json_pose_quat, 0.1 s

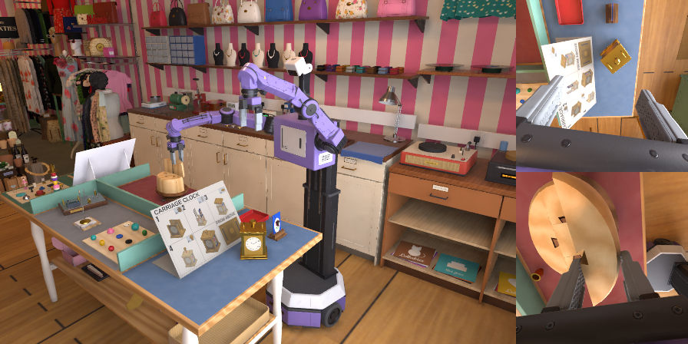R 572 -530 225, 0 0 -100, -98 -21 0, 47. L 568 205 567, 0 0 -100, 0 100 0, 94. Base. Camera 1503 1457 934, -57 -74 -35, -79 62 -2
{"right": {"position": [0.572, -0.530, 0.225], "rotation": [0.001, 0.776, -0.630, 0.001], "gripper": 0.047}, "left": {"position": [0.568, 0.205, 0.567], "rotation": [0.000, 0.000, 1.000, 0.000], "gripper": 0.094}, "base": [0.000, 0.000, 0.000]}

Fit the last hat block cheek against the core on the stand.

{"right": {"position": [0.573, -0.529, 0.224], "rotation": [0.002, 0.776, -0.630, 0.003], "gripper": 0.037}, "left": {"position": [0.568, 0.206, 0.567]}}
